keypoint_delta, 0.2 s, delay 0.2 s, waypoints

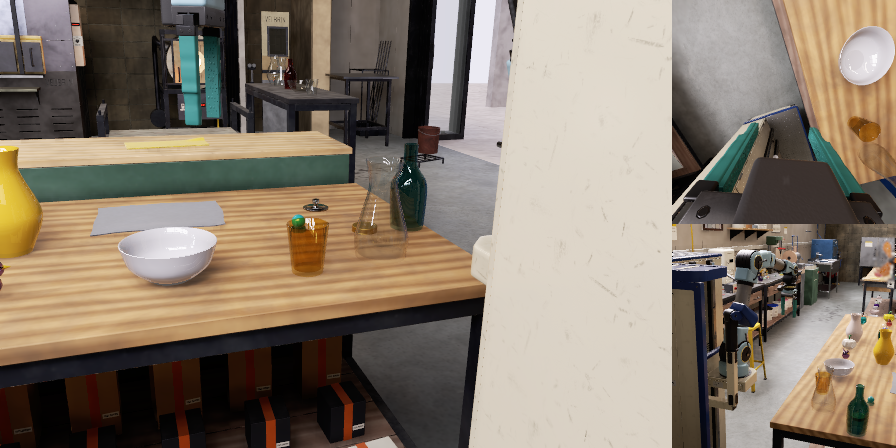R -160 81 704, 0 100 0, 8 0 100, 71. Camera 415, 1 30 95, 100 -2 0

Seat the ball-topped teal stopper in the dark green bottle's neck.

R504507553493502508510500496
